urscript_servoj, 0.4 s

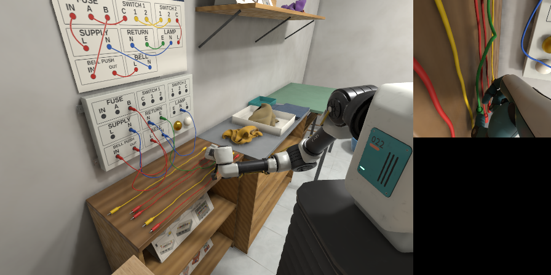R joints -4 33 90 -27 -79 28, 329 -587 806, -44 -63 -64, 82 -57 0, 9, tips 18 30 106, 18 65 108, 6 43 74, -10 40 66, -21 39 60. Torso joints 339. Base. Camera 423 307 1404, -4 -88 -47, -100 4 0
servoj([-0.0762, 0.5823, 1.5763, -0.4628, -1.3701, 0.4812])
rq_move(230)
set_thumb([0.018, 0.030, 0.106])
set_index([0.018, 0.065, 0.108])
set_middle([0.006, 0.043, 0.074])
set_ring([-0.010, 0.040, 0.066])
set_little([-0.021, 0.039, 0.060])
set_torso([0.339])
set_base([0.000, 0.000, 0.0000])

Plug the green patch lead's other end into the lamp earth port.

servoj([-0.0659, 0.5823, 1.5620, -0.4632, -1.3612, 0.4792])
rq_move(231)
set_thumb([0.017, 0.030, 0.106])
set_ring([-0.010, 0.041, 0.066])
set_little([-0.022, 0.039, 0.060])
set_base([0.000, 0.000, 0.0003])
